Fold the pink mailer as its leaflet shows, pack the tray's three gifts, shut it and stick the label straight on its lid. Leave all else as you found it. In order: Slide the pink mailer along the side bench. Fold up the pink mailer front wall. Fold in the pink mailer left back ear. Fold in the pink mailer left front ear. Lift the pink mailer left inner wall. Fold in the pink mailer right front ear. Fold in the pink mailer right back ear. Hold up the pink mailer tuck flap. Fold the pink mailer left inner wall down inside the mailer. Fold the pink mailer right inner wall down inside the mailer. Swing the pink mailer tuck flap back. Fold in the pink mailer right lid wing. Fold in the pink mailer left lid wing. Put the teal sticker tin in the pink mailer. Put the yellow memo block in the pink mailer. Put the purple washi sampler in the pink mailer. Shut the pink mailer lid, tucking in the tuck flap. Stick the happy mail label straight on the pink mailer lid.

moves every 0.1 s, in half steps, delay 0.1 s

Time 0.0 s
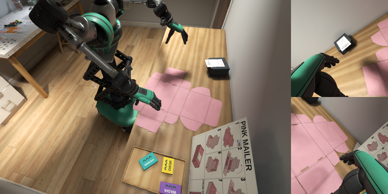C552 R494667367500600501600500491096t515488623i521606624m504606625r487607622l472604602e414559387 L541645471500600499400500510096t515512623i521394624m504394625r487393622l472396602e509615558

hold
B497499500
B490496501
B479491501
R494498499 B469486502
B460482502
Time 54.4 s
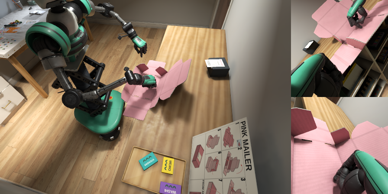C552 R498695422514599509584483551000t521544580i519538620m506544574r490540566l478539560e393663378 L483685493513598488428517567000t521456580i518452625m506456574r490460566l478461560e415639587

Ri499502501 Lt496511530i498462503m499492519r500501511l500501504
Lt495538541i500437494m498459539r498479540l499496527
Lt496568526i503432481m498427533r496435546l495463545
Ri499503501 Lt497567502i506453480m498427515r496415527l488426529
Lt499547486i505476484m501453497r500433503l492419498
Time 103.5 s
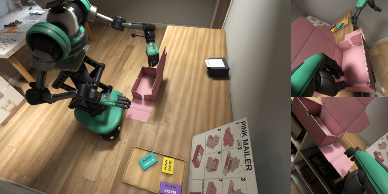C552 R448685377516599501598484512096t516465609i519627609m504626610r488623609l468622588e339665386 L499670449501599488488512598010t515466624i521441625m504440625r487440622l473438609e442645538

Rt499498498r500508495l501504495 Lt500499500m500501500r500502500l500501500
R491514499502502497500l500503496 L497500494498494499500t500495500i500504500m500505500r500505500l500505500
R479534500502504492500t500499499 L493502484498486499500r500505500
R462562501503506483500 L486506471499476497500t500495500i500504500m500505500r500506500l500505500
R449584501501506478500 L481506461499468497500t500495500i500505500m500506500r500505500l500505500
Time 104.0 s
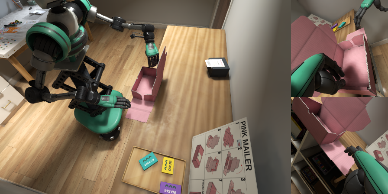C552 R446689377519598502598480510096t515464607i521630607m504630608r488631604l469625584e336666390 L498670448502599487482513597002t515462624i521444625m504445626r487445622l473442609e442646538

R445602499501510475500 L478506453497462498500t500496500l500505500
R454606499502510476500e442470550 L478504450495460497500i500504500m500501500
R473594498502510480500e466478520 L478510450495460497500t501489496i500506498m500503498
R492574498500508488500e493494505 L481512452498462496500t503476490i499512495m500506497e491516479
R504544500500506493500 L492532458497468498500t505467483i498517492m501509495e490516473
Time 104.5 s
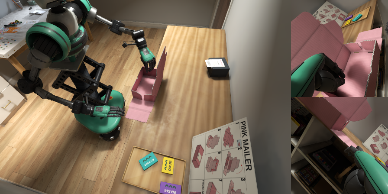C552 R436714376538592500592462502096t515463606i521630607m504630608r488631604l469625583e321661405 L493673435508599486449516585000t514456624i521448625m504450625r487449622l473447609e439651534

R504518500 L507556467497478498500t503477489i499512494m501506497
R502504501 L517582478498488499500t502489495i498507497m501503498
L522588485500494500500t500502500i496500500m500501500
L519578490t500505501i498499500m499501500
L511562497t500505501i499501500
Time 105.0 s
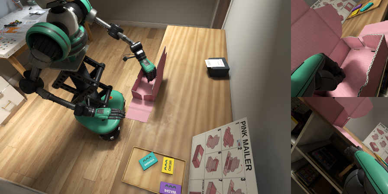C552 R437717376540592500592460501096t515463606i521630607m504630608r488631604l469625583e322662406 L496688429510598486440517578000t514450621i522447626m504450625r487449622l473447609e436655529

L503540499i500501500
L500526500m500499500
L499516502t500504500m500499501
R500500500 Li500499500
L499516502t499504500
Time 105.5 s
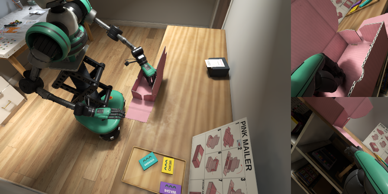C552 R437717377540592500592460501096t515463606i521630607m504630608r488631604l469625583e322662406 L497694429511598485440519578000t514452621i522448626m503451624r487449622l473447609e434657527

Lm499498502
Li501499501
Li501498501
Lt499503501
R504500498
Lm499497502
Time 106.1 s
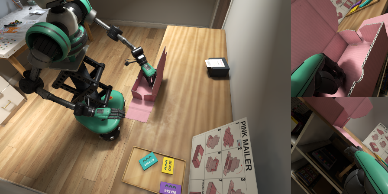C552 R437717377540592500592460501096t515463606i521630607m504630608r488631604l469625583e322662406 L497694429511598485440519578000t514454621i523447626m503452624r487449622l473447609e434657527

hold
hold
R515500495
R528500491 L500518504
R543496485 L500520504
R547486483499498502500r500498502l500499501 L500522504
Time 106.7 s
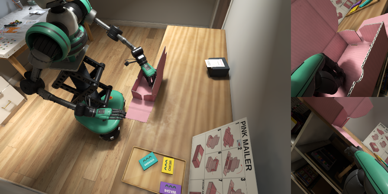C552 R441717375540592500592460501096t515463606i521630607m504630608r488631604l469625583e326665404 L497694429512598485440519578000t514454621i523447626m503452624r487449622l473447609e434657527

R538466482500492500500t500503502i500498501m500499500
R523450483500486500500t500507505i500496503m500498501r500496504l501497504 Li500499500
R514444480500478500500t500513509i499492505m500496502l501498503 Li499500500m499496502
R513444477500472500500t500514508i499492504m499496502r500496504l501497504
R517450478502468501500t501519510i499489505m499494503r500496503l501497503 Li500501500
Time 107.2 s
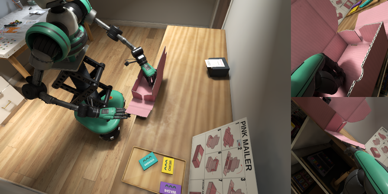C552 R447708372539592503591461509096t515470611i521626610m505627609r488628608l470623586e329664395 L497694428512598484440519578000t514454621i523446626m503452624r487449622l473447609e434657527

R522454482503468499500t501518508i500491504m499495502r500496503l501497503
R524458486503468499500t501516507i500492504m500496502l501498503
R523460488501468498500t500510504i500495503m500497502r500497502l501498502
R526460492501468498500t500509503i500495503m500497502r500497502l501498503
R526464494501470498500t500507502i500496503m500497503r500496503l500497503
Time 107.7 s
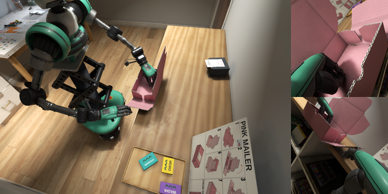C552 R451697368538592515585460533096t516494623i520612616m504619613r488623612l471618591e337661381 L497694428512598484440520578000t514454621i523447626m503452624r487449622l473447609e434657527

R529468498501474498500t500510501i500494503m500495503r500495504l500497503
R530470501503476499500t500508500i500494503m500495503r500495504l500496504 Li499501499
R530470504503476499500t500509500i500493503m500494503r500495503l500495504
R530472504501476498500i500494503m500495503r500495503l500495504
R529476505501478498500t500506500i500494503m500495503r500495502l500496503
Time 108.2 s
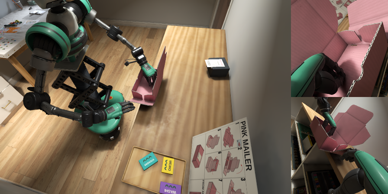C552 R458688368534591525574458552086t516507625i520604621m504612618r488616617l472612596e348658372 L497694428512598484440520578000t514454621i523446626m503452624r487449622l473447609e434657527

R529478510503480499500t500512501i500488506m500489506r500494504l500495504
R531480511504480498500t499476498i501506501m500496505
R531480511504482498500t499480499i501503501m500493505r499490502l500495504
R531482511501482498500t500477498i501508499m500501503r499496501l500497502 Li500503499
R529484514501482498500t500493499i500500501m500498502r500496500l500496502
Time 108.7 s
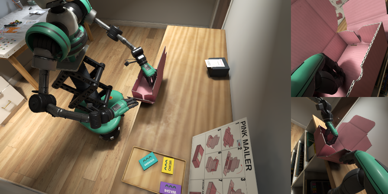C552 R465683371531589533563455563089t515498625i521602625m504603625r488607621l472606601e360656366 L497694428512598484440519578000t514454621i522446626m503451624r487449622l473447609e434657527

R529486514503480499500m500501500r500499500
R528488516504482498500t500503500i500498500m500501498r500497500
R528488516504482498500m500500498r500497500l500501500
R528488519503482499500t500505500i500500499m500499499r500495500l500499501 Li499503499
R528488519503482499500i500502499m500496500l501496502 Lt499503500
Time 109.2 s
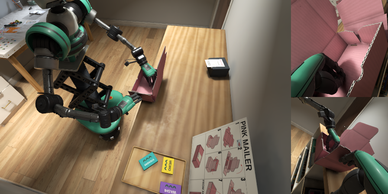C552 R472679375526588540550452572089t515494624i521597627m504601626r487601621l472603603e374654364 L497694428512598484440520578000t514454621i523446626m503452624r487449622l473447609e434657527

R526490519503482499500t500505500i500500498m500495500r500495500l501494503
R525492521503484499500t500503500i500499498r500496500l500498501
R524492523500486500500t500506501i500505499m500500499r500498500l500498501 Lt499502501
R522494522500488500500t500519501i500497501m500496500r500497500l500496502
R522492522500490500500t501525499i500492501m500493499r500497500 Li499504499
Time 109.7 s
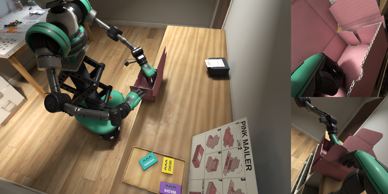C552 R477676381521587544539451578081t515501625i521597626m504596625r488595621l472597606e384653365 L497694428512598484440520578000t514455620i522446626m503452624r487449622l473447609e434657527

R522490522499490502500t501532496i500484501m500490500
R522486526496490502500t502526494i500486498m500490499r500496500l500496501 Lm500497502
R520480530491494504500t499483500i500502497m500499500r500496500l500496501e523486497
R520476534488496505500t499476503i500504498m500500501r500494500l500495501e517484494
R519478536484498504500t498476503l500497501
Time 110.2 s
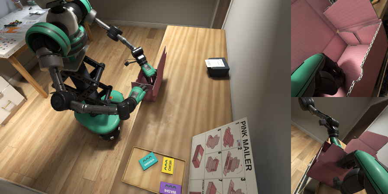C552 R481673387516588544534453582034t517532622i521580626m504583624r488590621l472591608e390652365 L497694428512598484440520578000t514455621i522447626m503451624r487449622l473447609e434657527

R518490540482498508500t499494500i500498500m500499501r500495500l500496501
R516504544479500509500t500499500i500499500r500497500l500498500
R516518544479500509500t500501500m500499500l500498500
R513532537480500507500
R513538530483500506500
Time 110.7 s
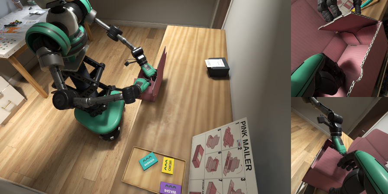C552 R485671396510595529535469589057t515510625i521580625m504583626r488584621l472586609e394649365 L497694428512598484440520578000t514455621i522447626m503451624r487449622l473447609e434657527

R509536521488500505500i500504500
R505528515491500504500
R503516506i500501500
Ri500499500
R503504499
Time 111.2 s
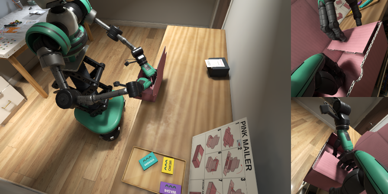C552 R486678401506598519536480591058t515510625i521584625m504582625r488584621l472586609e397650367 L497694428512598484440520578000t514455621i522447626m503451624r487449622l473447609e434657527

Rm499502500
hold
Ri500499500r500499500l500499500
R503506499497500501500t500503500i500498500m500499500 L501524505
R504514500495498501500t500508499i500496500m500497500r500498500l500498500 L501528505
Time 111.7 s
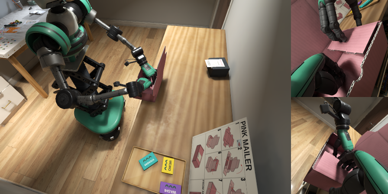C552 R486678401506598519536480591058t515510625i521583625m504583625r488584621l472586609e397650367 L497694428512598484440520578000t514455621i522447626m503451624r487449622l473447609e434657527

R507524500492498502500t501513499i500494500m501495500 L501530505
R509534501491498504500t501516497i500491499m501493499r500496500l500497500
R506538497491498504500t500497500i500499500m500497500r500497500
R505538496493498505500t499495501i500501500m500501501r500499500l500499500
R503534495494500503500t500499501i500499500m500501501r500495500l500495500
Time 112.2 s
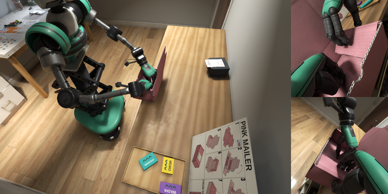C552 R487684401504599513535486593038t516523623i521575625m504578624r488580621l472582609e398651368 L497694428512598484441520578000t514456621i522448626m503452624r487449622l473447609e434657527

R501530494t500507499i500496499m500499500r500493500l500493500
R502524492496500502500i500495500
R502520492t500505499i500496500m500498500r500499500
R503516495497500501500t500503500i500497500r500499500l500498500
R503512495i500497500m500498500
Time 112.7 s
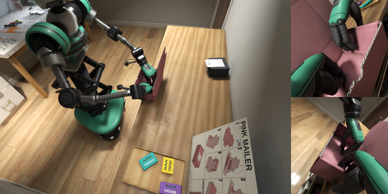C552 R487690399502599510535490593036t515525623i521574625m504578625r488575621l472575609e398652369 L497694428512598484441520578000t514456621i522448626m503452624r487449622l473447609e434657527

R503508495t500503500i500496500m500498500r500499500l500498500
R503506495499500502500t500504500i500495500m500497500 Lm499497502
R503508495499498502500t500506499i500494499r500499500l500498500
Rt500507499i500494499m500497500l500497500
R502508497t500507498i500493499m500496499r500499500
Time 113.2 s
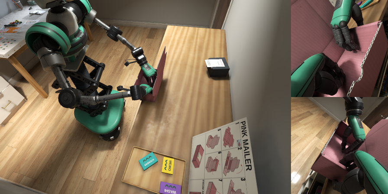C552 R487691399502600509534491593028t516530623i521571625m504575625r488574621l472573609e399652369 L497694428512598484441520578000t514456621i522448626m503452624r487449622l473447609e434657527

R503508495499500502500t501506498i500492499m500496499r500499500l501497500
R503508495t501507498m500496499r500498500
R503510495497500501500t501507498i499490498
Rt501508498l500499500
R501512494t501510498i499489498m500496500r500498500
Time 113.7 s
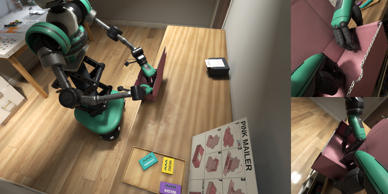C552 R487692399502600508534491594023t516534622i521570625m504572625r488573621l473570609e399652369 L497694428512598484441520578000t514456621i522448626m503452624r487449622l473447609e434657527

R504512493499500502500t501511497m500496499 L501530505
Rt501511496i500488497r500498500
R503510495t501512496i500487497m500495499r500497499l500499500
R503508495t501513495
R503504495t501514495i499487497m500495499
R503498495t501515495i499486497l500498500
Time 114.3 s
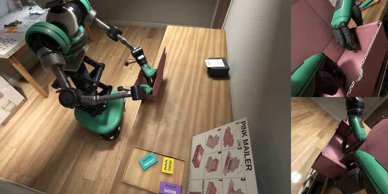C552 R487692398502600508533491594021t516534622i521570625m504572625r488572621l472569609e399652369 L497694428512598484441520578000t514456621i522448626m503452624r487449622l473447609e434657527

R503494495t501517493i499484496m500493498
R503490495t502519493
R503488495t502520492i500483495m500492498l500498500
R503486495t502521491i500482495
Rt502522491i499481495m500492498r500497500l500498500 Lm499496503
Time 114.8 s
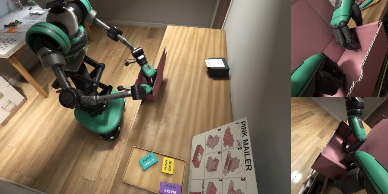C552 R487691398501600508533492594018t516536622i521568625m504569625r488570621l472568609e399651369 L497694428512598484441520578000t514456621i522448625m503452624r487449622l473447609e434657527

Rt502522490m500493498l500497500 Lt500501500
Rt502523490i499483495m500493498r500497500
Rt503524489i499483494m500494498r500497500l501497499
Rt503525488i499483494m500494499r500497500l501497499
Rt503526487i499484494m500495499r500497500
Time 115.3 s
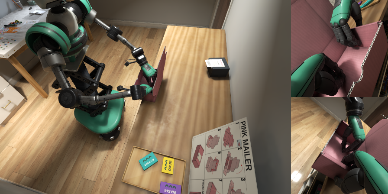C552 R487690397501600508534492594006t516540622i520560624m504562623r488566621l473564609e399651368 L498694428512598484441520578000t514457621i522449625m503453624r487449622l473447609e434657527

Rt504526487r500497499l500499500
Rt504527486i500485494m500496499r500497499
R506498506 L499530509
R506504506501498498500t504528486i500484494 L499532509
R508508507r500499500
R508510507501500498500
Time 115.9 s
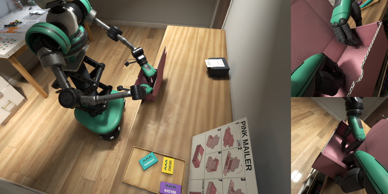C552 R487690397502600508533492594004t516541622i521559624m504561624r488563620l473563609e399651369 L498694428512598484441520578000t514457621i522448625m503453624r487449622l473447609e434657527

R507508508t503528485r500499500
R505504507
R506500506
R506494506 Lt499501500
R505490507
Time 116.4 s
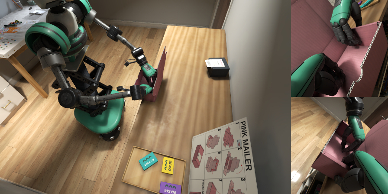C552 R487690397503600508533492594004t516541622i521559624m504561624r488562620l473563609e399651369 L498694428512598484441520578000t514457621i522448625m503452624r487449622l473447609e434657527

R505488507
R506486506r500498500
R506486506t503529485i499483494m501495499
Rl499499500
R504490505r500497499
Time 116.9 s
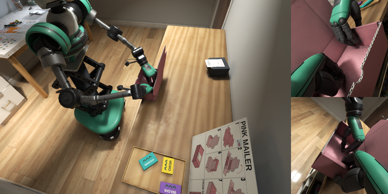C552 R487689398502600508533492594004t516541622i521559625m504561624r488562621l473563609e399651369 L498694428512598484440520578000t514457621i522450625m503453624r487449622l473447609e434657527

hold
Lt500498500m499496502
Rt503530484l501498500 Lt502484495i499508497m500500501
Lt504472487i498514493m501504498
Lt505469484i498517491m501505497
R505494503 L496530507t505471485m501506497
R503500502 L496528507
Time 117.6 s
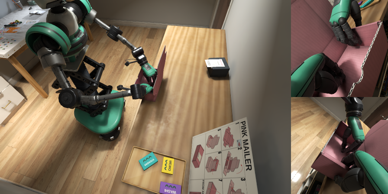C552 R487689398502600508533492594004t516540623i522558625m505560625r487562621l473563609e399651369 L498694428512598484440520578000t514452620i522450625m503452624r487449622l473447609e434657527

R503506502 L498524508
R502512504 L499520506
R502512504 L500518507t506474485
R502508504 Lt505479488i499515493m502507497
R502504504 Lt504487494i500511496m502505499
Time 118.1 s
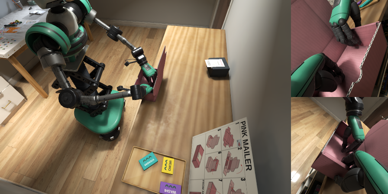C552 R487690398503600508533491594004t516540623i522558625m505560625r487561620l473563609e399651369 L497694428512598485441519578000t512449620i520448625m502451624r487449622l473447609e434657527

R503500502 Lt503495497i502506498m502502500
R511498502 L509518505t502504500i503502500m502500501
R521498500 L517518503t500506500i501501500m501499501
R538498499 L532520500503498502500m500499501
R553498496500498500500i498483493m500497499r501497499 L547520499i500499501
